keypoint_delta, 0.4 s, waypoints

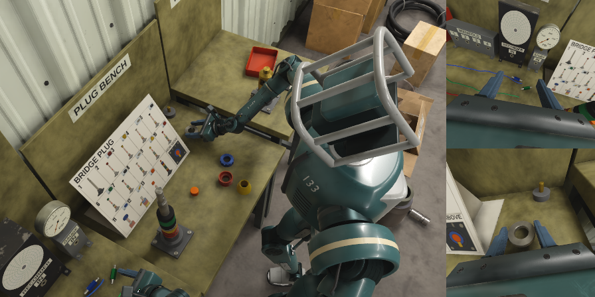R -145 1264 1002, -84 47 28, 31 -1 95, 54. L -288 1019 298, -82 46 35, 39 -1 92, 69. Base. Camera 1299, -1 81 58, 100 1 0

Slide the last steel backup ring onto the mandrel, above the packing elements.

R511352483519508431467504427 L500500500 B500500500
